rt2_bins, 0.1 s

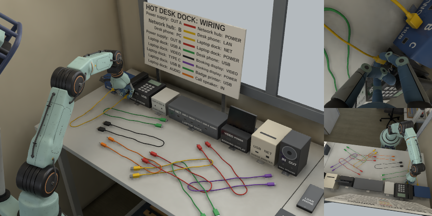R 620 187 44, 24 3 -97, 97 1 24, 20, tips 0 28 102, 15 4 147, -11 3 146. Base. Camera -504 -1129 1179, 59 56 -58, 65 -75 -7

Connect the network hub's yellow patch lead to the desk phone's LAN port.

0 129 128 128 128 128 128 246 128 128 128 128 128 128 128 128 128 128 128 128
